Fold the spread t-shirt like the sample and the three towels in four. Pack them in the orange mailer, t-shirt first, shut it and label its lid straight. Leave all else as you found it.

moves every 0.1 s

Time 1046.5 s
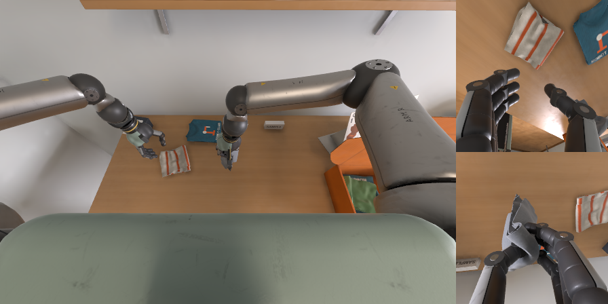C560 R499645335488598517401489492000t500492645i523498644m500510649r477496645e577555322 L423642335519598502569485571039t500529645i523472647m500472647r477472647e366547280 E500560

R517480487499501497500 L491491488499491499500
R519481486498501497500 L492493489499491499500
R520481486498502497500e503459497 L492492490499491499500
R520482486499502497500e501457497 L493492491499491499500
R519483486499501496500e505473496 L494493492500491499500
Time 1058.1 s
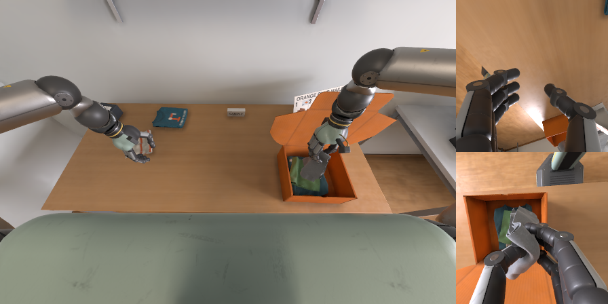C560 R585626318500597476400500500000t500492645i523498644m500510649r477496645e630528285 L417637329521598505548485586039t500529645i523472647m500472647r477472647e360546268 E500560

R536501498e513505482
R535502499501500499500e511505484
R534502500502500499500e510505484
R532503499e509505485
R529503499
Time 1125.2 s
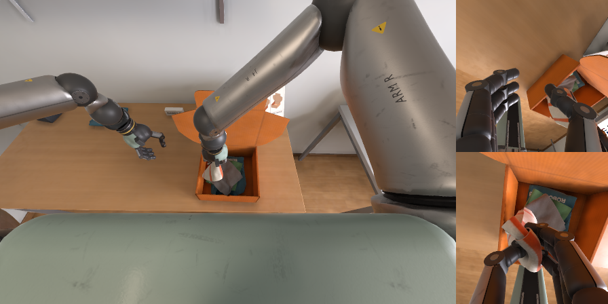C560 R487643325495598520597500524000t500493645i523498645m500510649r477498645e543521319 L426637332521598505580480556040t500529645i523472647m500472647r477472647e364544276 E500560

R494502501500487500500
R495501501500490501500
R498501500500493501500
R500500499500496500500
R501499499
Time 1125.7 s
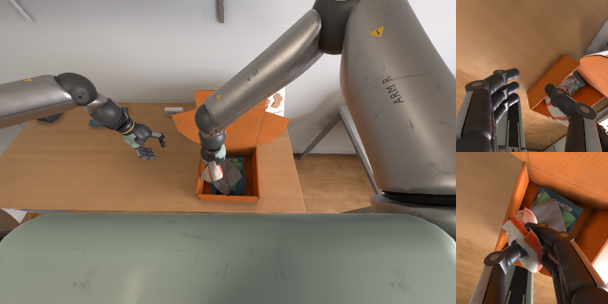C560 R485644325492598519592500540000t500493645i523498645m500510649r477498645e544522319 L426637332521598505580480556040t500529645i523472647m500472647r477472647e364544276 E500560

hold
hold
hold
hold
hold
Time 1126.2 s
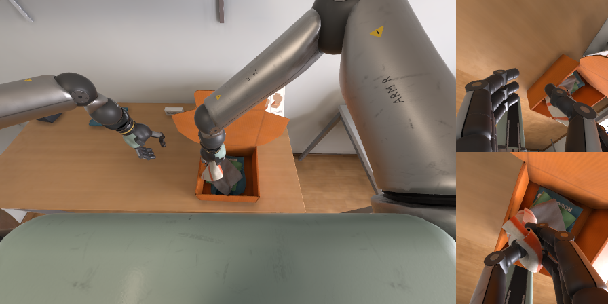C560 R485644325492598519592500540000t500493645i523498645m500510649r477498645e544522319 L426637332521598505580480556040t500529645i523472647m500472647r477472647e364544276 E500560

hold
hold
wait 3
R501503499501498500500
R501507499501496500500
R501510499500495500500
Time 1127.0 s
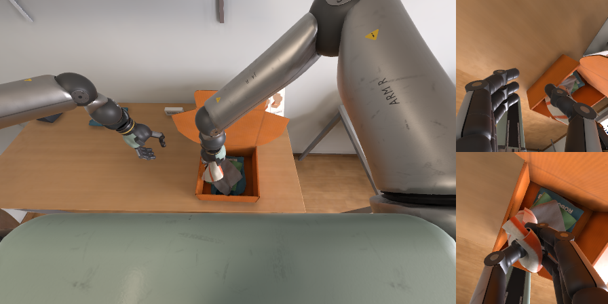C560 R484646326491598519590500544000t500493645i523498645m500510649r477498645e543523319 L426637332521598505580480556040t500529645i523472647m500472647r477472647e364544276 E500560

R502513498499494500500e503516505
R502515498500492501500e508521507
R502516499500492501500e507520506
R504516499500493500500e503517504
R504516499499494500500e504519504
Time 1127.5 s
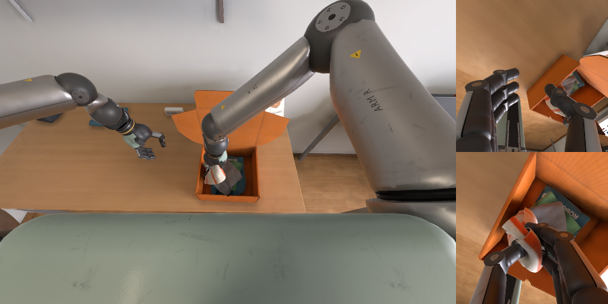C560 R485655325489598517583500555000t500493645i523498645m500510649r477498645e546532322 L426637332521598505580480556040t500529645i523472647m500472647r477472647e364544276 E500560

R507515498499496499500e510521505
R511514499499498499500e510519504
R512513500498499499500e506514502
R512513500498499498500e507515502
R512513499497499497500e510521503
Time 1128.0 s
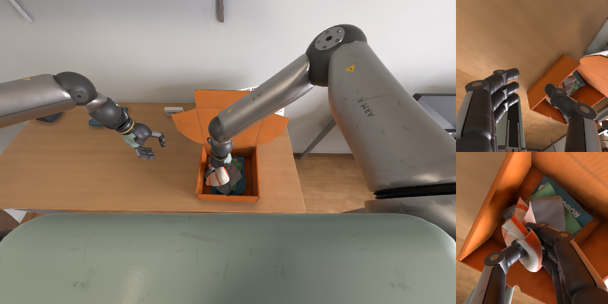C560 R491663325492599513581499558000t500493645i523498645m500510649r477498645e550540324 L426636332521598505580480556040t500529645i523472647m500472647r477472647e364544275 E500560

R512512499497500497500
R513513499498500496500
R513512499498500496500e503514500
R513511499497501496500e506520500
R514511499497502495500e504517500
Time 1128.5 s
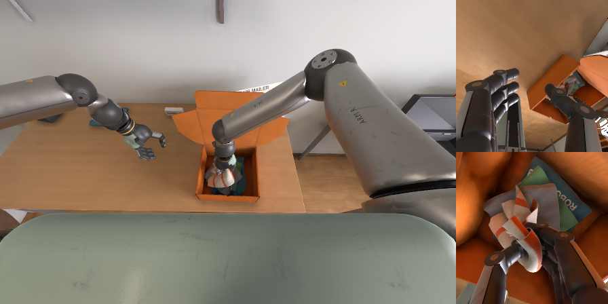C560 R498671325499600507582496558000t500493645i523498645m500510649r477498645e554550324 L426637332521598505580480556040t500529645i523472647m500472647r477472647e364544276 E500560

R513511499497502495500
R513512498497502495500e499515499
R513511498498502495500e502517499
R513511498498502495500e500514499
R512510498498502495500e497510499
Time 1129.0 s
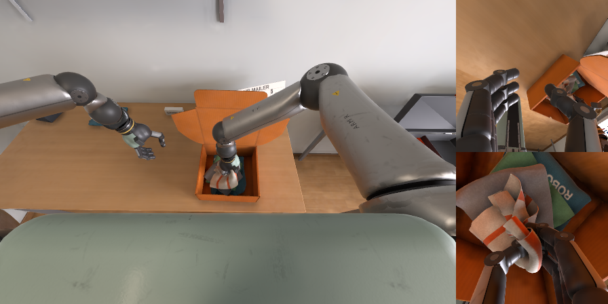C560 R504676325508600503583492555000t500493645i523498645m500510649r477498645e554557324 L426636332521598505580480556040t500529645i523472647m500472647r477472647e364544275 E500560

R511508498498502496500
R509507498499502496500
R507505498
R504502499500501499500
R502500500
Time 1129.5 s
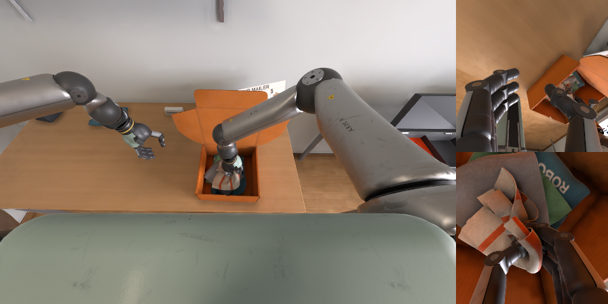C560 R508680325514599500584488553000t500493645i523498645m500510649r477498645e553559324 L426636332521598505580480556040t500529645i523472647m500472647r477472647e364543275 E500560

hold
hold
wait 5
R501499499500502500500
R502500499501504499500
R502500499501507498500
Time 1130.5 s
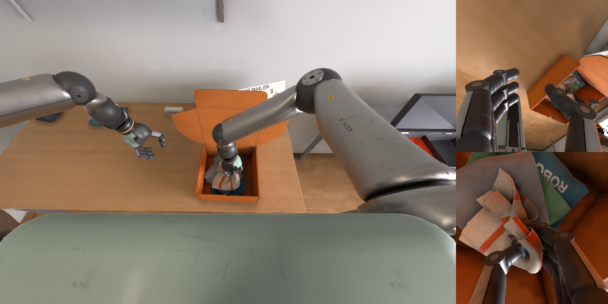C560 R508680325515599500586487550000t500493645i523498645m500510649r477498645e553560324 L426636332521598505580480556040t500529645i523472647m500472647r477472647e364543275 E500560

R502499499501509498500
R503499499502510498500
R503500499502510498500
R503500499502511498500
R503500499502511498500
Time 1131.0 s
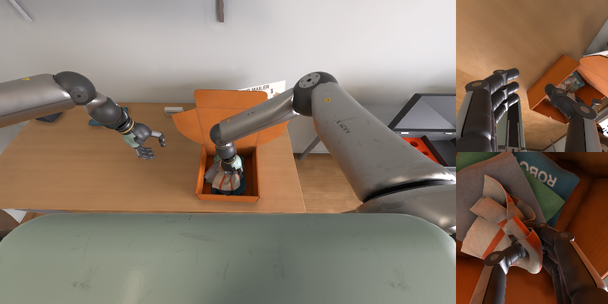C560 R509680325518598500592483535000t500493645i523498644m500510649r477498645e552561323 L426636332521598505580480556040t500529645i523472647m500472647r477472647e364543275 E500560

R502500500502511498500
R502500500503511498500
R502500499503511498500
R502500499503511498500
R503500499502510498500
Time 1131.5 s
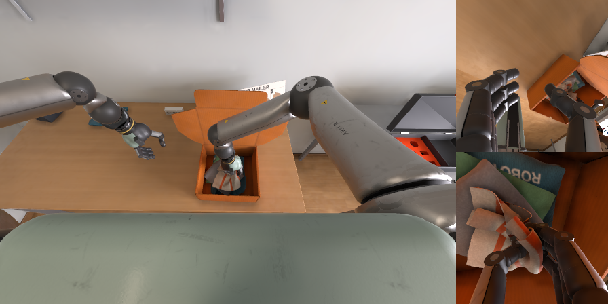C560 R510680325522598500597478511000t500493645i523498644m500510649r477498645e551564323 L426636332521598505580480556040t500529645i523472647m500472647r477472647e364543275 E500560

R502500499502509498500
R502500500502507499500
R502500500501505499500
hold
hold
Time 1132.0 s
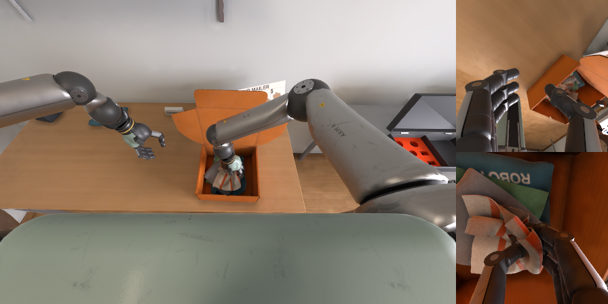C560 R511680325524597500597476500000t500493645i523498644m500510649r477498645e550565322 L426636332521598505580480556040t500529645i523472647m500472647r477472647e364543275 E500560

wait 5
R501499499501500499500t500511495m500487495
R502499499t500507496i500503500m500490496r500502500
R503499499500500498500t500503498i500505501m500493497r500505501
R504499499t500497500i500511502m500499498r500511502
R504499498500500498500t500499500i500507502m500496498r500508502
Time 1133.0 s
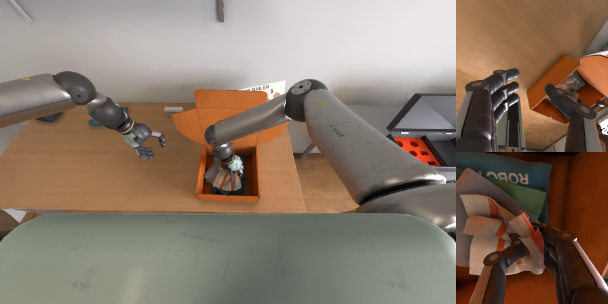C560 R511680325527596500596473500001t500492645i523502645m500510649r477502646e548565322 L426636332521598505580480556040t500529645i523472647m500472647r477472647e364543275 E500560

R504499499500500497500t500496500i500508501m500499497r500510501
R504499499500500497500t500498500i500503501m500498498r500504501
R504498499500500497500t500494500i500505500m500502498r500505500
R505498499500500497500t500496500i500502500m500501499r500501500
R505499500500500497500t500494500i500505500m500505500r500504500
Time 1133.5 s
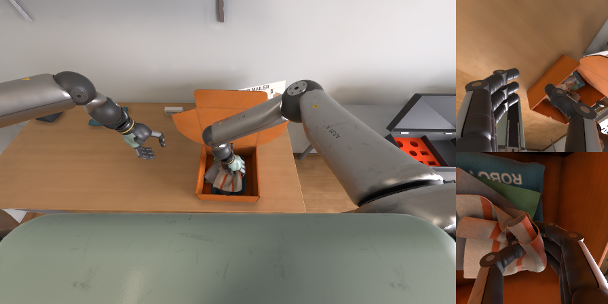C560 R513680325532595500595468500006t500486645i523510646m500510646r477511647e546565322 L426636332521598505580480556040t500529645i523472647m500472647r477472647e364543275 E500560

R506500500500500498500t500499500i500502500m500503501r500502500
R510500500500500497500t500497500i500505500m500505501r500505500
R514500500500500496500t500494500i500507500m500507501r500507500
R514500501500500496500t500491500i500510500m500510500r500510500
R513499501501500497500t500492500i500509500
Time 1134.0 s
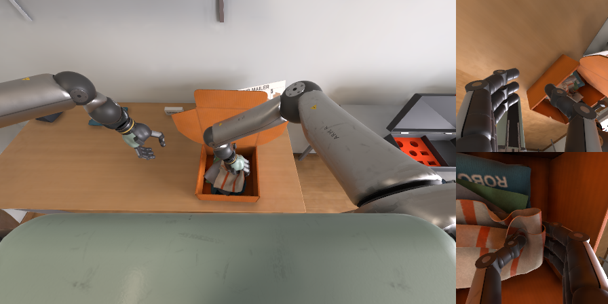C560 R519680326538593499593462500020t500480645i523518646m500518647r477518647e545566322 L426636332521598505580480556040t500529645i523472647m500472647r477472647e364543275 E500560

R510499500501500497500
R508500500500500498500
hold
Rm500501500
hold
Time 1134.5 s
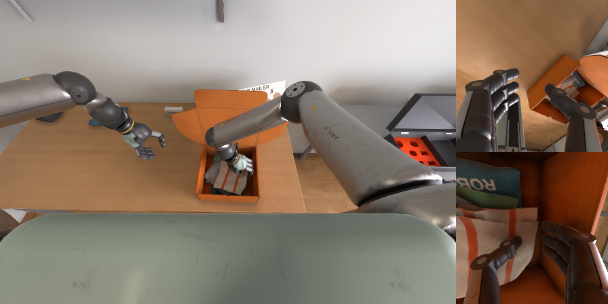C560 R522680326540591500591460500030t500475645i523524646m500523646r477523647e546566322 L426636332521598505580480556040t500529645i523472647m500472647r477472647e364543275 E500560

hold
hold
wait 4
R501491499
R501483499t500499500r500501500e500485502
R502475499501502502500e505474504
